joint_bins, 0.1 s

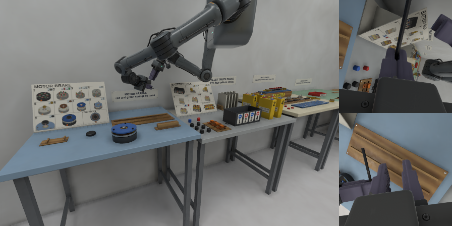R joints 0 4 -15 125 -20 -96 64, 464 -135 1128, 48 3 -88, -40 -88 -25, 22. L joints 57 14 -73 51 -70 39 85, 467 -52 1075, -39 -84 -37, -31 -26 91, 5. Torso joints 637. Base. Camera 247 1026 1238, 7 -95 -31, -100 -8 0

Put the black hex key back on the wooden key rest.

128 128 128 128 128 128 128 59 125 121 131 123 128 130 137 0 128 128 128 128
